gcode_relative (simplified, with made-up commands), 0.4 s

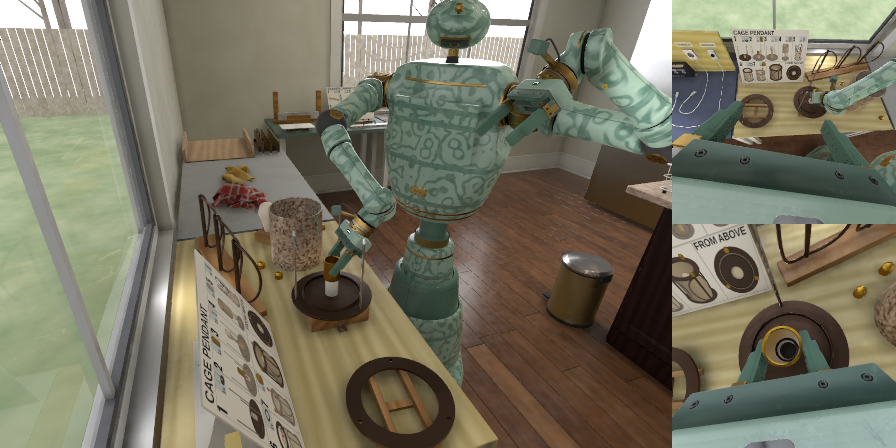R 530 -27 140, 54 -30 -78, -50 -87 -1, 43. L 416 293 531, 59 -44 -68, -67 -73 -10, 110. Base. Camera 1169 539 698, -68 -58 -45, -66 75 2

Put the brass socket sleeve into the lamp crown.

T1 G91 G1 X0.0 Y-0.1 Z-9.4 A0.0 B0.0 C0.0 S32.8
